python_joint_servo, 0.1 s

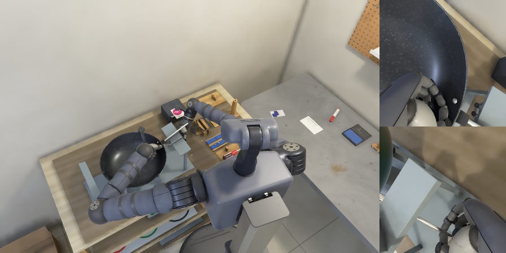R joints 63 -7 -57 27 87 -89 11, 511 82 94, -88 20 -43, 47 56 -68, 0, tips 18 41 105, 19 55 107, 7 45 63, -11 43 56, -22 42 51. L joints 28 67 -43 127 52 -61 137, 476 209 167, 29 -79 -54, -42 -62 66, 0, tips 18 -36 106, 19 -54 108, 7 -44 65, -10 -43 58, -22 -41 52. Torso joints 729. Base. Camera -417 386 1478, 58 -22 -78, -33 -94 2
right.servo_j([1.092, -0.128, -1.001, 0.463, 1.514, -1.555, 0.200])
right.gripper.move(0.000)
right.move_thumb(0.018, 0.041, 0.105)
right.move_index(0.019, 0.055, 0.107)
right.move_middle(0.007, 0.045, 0.063)
right.move_ring(-0.011, 0.043, 0.056)
right.move_little(-0.022, 0.042, 0.051)
left.servo_j([0.491, 1.171, -0.755, 2.218, 0.913, -1.072, 2.400])
left.gripper.move(0.000)
left.move_thumb(0.018, -0.036, 0.106)
left.move_index(0.019, -0.054, 0.108)
left.move_middle(0.007, -0.044, 0.065)
left.move_ring(-0.010, -0.043, 0.058)
left.move_little(-0.022, -0.041, 0.052)
torso.move(0.729)
base.move(0.000, 0.000, 0.000)

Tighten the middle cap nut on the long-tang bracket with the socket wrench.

right.servo_j([1.151, -0.224, -0.969, 0.229, 1.496, -1.595, 0.092])
right.move_thumb(0.021, 0.063, 0.091)
right.move_index(0.028, 0.026, 0.073)
right.move_ring(-0.010, 0.043, 0.056)
left.servo_j([0.479, 1.174, -0.759, 2.223, 0.883, -1.047, 2.390])
left.move_thumb(0.019, -0.039, 0.105)
left.move_index(0.020, -0.050, 0.105)
left.move_ring(-0.011, -0.043, 0.058)
left.move_little(-0.021, -0.041, 0.052)
torso.move(0.730)
